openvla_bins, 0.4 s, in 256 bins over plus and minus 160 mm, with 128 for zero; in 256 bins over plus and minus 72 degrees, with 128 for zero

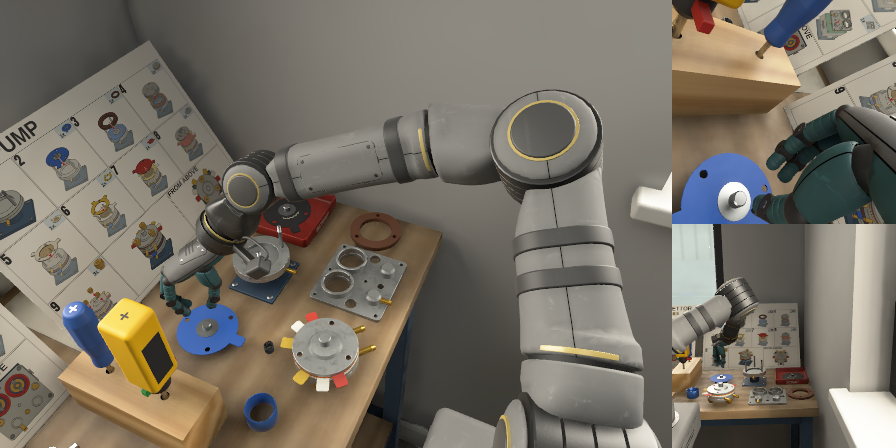R -189 110 713, 3 73 69, -99 13 -10, 20, tips 12 23 105, 20 56 105, 5 55 105. Base. Camera 638, -3 -72 -69

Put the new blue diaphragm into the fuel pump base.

130 145 145 128 127 127 63 128 128 128 128 128 128 128 128 128 128 128 128
